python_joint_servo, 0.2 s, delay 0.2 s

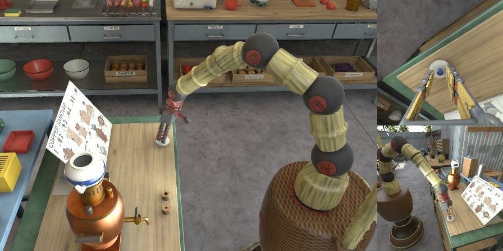R joints 30 23 37 77 6 28 -14, 633 -331 56, 24 -8 -97, 36 93 1, 34. Torso joints 151. Camera 458 771 1072, 4 -76 -65, -100 -8 3
arm.servo_j([0.522, 0.405, 0.643, 1.347, 0.099, 0.492, -0.238])
arm.gripper.move(0.034)
torso.move(0.151)

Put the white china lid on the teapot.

arm.servo_j([0.522, 0.416, 0.646, 1.341, 0.102, 0.484, -0.241])
arm.gripper.move(0.000)
